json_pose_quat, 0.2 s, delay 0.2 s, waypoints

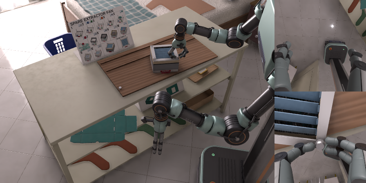R 493 -368 118, 0 0 -100, -89 -46 -1, 20, tips 0 -20 129, 12 18 130, -12 18 130. L 512 318 192, 0 0 -100, 0 -100 0, 126, tips 0 75 145, 12 -74 147, -12 -74 147. Base. Camera 450 1028 1214, 15 -68 -71, -98 -20 -2
{"right": {"position": [0.493, -0.368, 0.118], "rotation": [0.002, -0.853, 0.522, -0.002], "gripper": 0.020, "thumb": [0.000, -0.020, 0.129], "index": [0.012, 0.018, 0.130], "middle": [-0.012, 0.018, 0.130]}, "left": {"position": [0.512, 0.318, 0.192], "rotation": [0.000, 1.000, 0.000, -0.001], "gripper": 0.126, "thumb": [0.000, 0.075, 0.145], "index": [0.012, -0.074, 0.147], "middle": [-0.012, -0.074, 0.147]}, "base": [0.000, 0.000, 0.000]}

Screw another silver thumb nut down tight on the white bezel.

{"right": {"rotation": [0.000, -0.992, 0.123, -0.004], "thumb": [0.000, -0.019, 0.129]}}
